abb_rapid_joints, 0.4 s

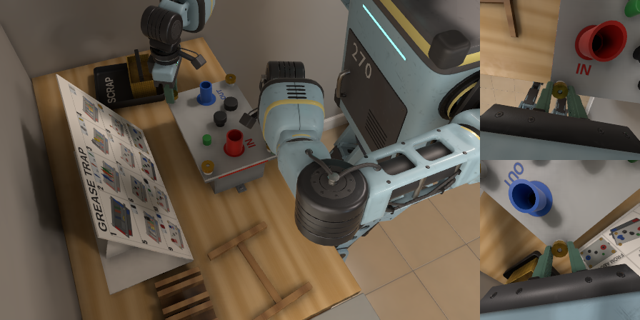R joints 86 38 -78 89 78 -93 71, 510 -218 982, 0 0 -100, 36 93 0, 29. L joints 99 14 -99 117 84 -82 -71, 301 2 981, 0 0 -100, 10 -100 0, 27. Torso joints 506. Base. Camera 559 524 1705, -19 -55 -81, -96 26 5
T_ROB_R: MoveAbsJ [85.5,37.7,-77.7,88.8,78.2,-92.9,70.6], vmax, fine, tool0;
T_ROB_R: g_MoveTo 29.0;
T_ROB_L: MoveAbsJ [98.7,14.1,-99.2,117.3,83.9,-82.2,-70.6], vmax, fine, tool0;
T_ROB_L: g_MoveTo 27.3;
Set_torso [505.9];
Set_base [0.0,0.0,0.0];

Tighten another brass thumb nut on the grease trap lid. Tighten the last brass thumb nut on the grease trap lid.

T_ROB_R: MoveAbsJ [84.6,37.3,-76.3,88.7,77.3,-93.9,87.9], vmax, fine, tool0;
T_ROB_R: g_MoveTo 22.0;
T_ROB_L: MoveAbsJ [99.1,13.9,-99.6,117.2,84.3,-81.9,-88.6], vmax, fine, tool0;
T_ROB_L: g_MoveTo 21.0;
Set_base [-0.2,-0.2,0.0];
